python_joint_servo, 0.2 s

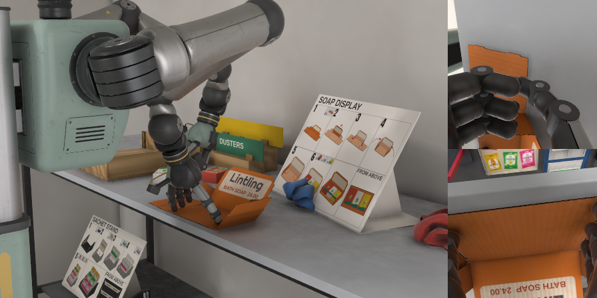R joints 107 -3 -118 128 -70 -25 129, 393 9 20, 42 5 -91, 0 100 6, 126, tips 0 -77 144, 23 76 145, 0 74 147, -23 74 147. L joints 111 21 -132 86 -70 42 -31, 493 188 57, -39 0 -92, 92 1 -39, 0, tips 0 0 145, 23 -11 108, 0 -11 108, -23 -11 108. Torso joints 681. Base. Camera -469 -1183 453, 61 77 -19, 79 -62 0
right.servo_j([1.862, -0.047, -2.060, 2.231, -1.222, -0.435, 2.259])
right.gripper.move(0.126)
right.move_thumb(0.000, -0.077, 0.144)
right.move_index(0.023, 0.076, 0.145)
right.move_middle(0.000, 0.074, 0.147)
right.move_ring(-0.023, 0.074, 0.147)
left.servo_j([1.929, 0.358, -2.297, 1.506, -1.224, 0.725, -0.546])
left.gripper.move(0.000)
left.move_thumb(0.000, 0.000, 0.145)
left.move_index(0.023, -0.011, 0.108)
left.move_middle(0.000, -0.011, 0.108)
left.move_ring(-0.023, -0.011, 0.108)
torso.move(0.681)
base.move(0.000, 0.000, 0.000)

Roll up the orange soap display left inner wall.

right.servo_j([1.844, -0.047, -2.081, 2.222, -1.208, -0.461, 2.249])
right.gripper.move(0.119)
right.move_thumb(0.000, -0.067, 0.148)
right.move_index(0.023, 0.062, 0.150)
right.move_ring(-0.023, 0.073, 0.147)
left.servo_j([1.880, 0.354, -2.302, 1.490, -1.195, 0.690, -0.546])
